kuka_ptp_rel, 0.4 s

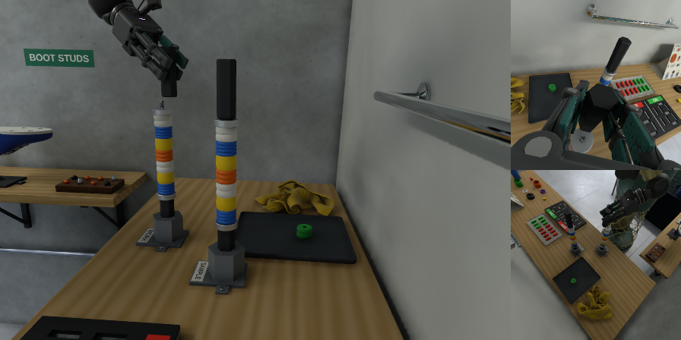R joints 159 25 26 124 94 87 135, 628 -338 404, 24 -77 -59, -95 -30 0, 32. Torso joints 585. Base. Camera 301 -1048 404, 59 76 -28, 79 -61 2

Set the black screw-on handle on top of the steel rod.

PTP_REL {A1 -0.07, A2 -0.57, A3 0.74, A4 0.42, A5 0.49, A6 -0.07, A7 0.51}
GRIP(17.7)
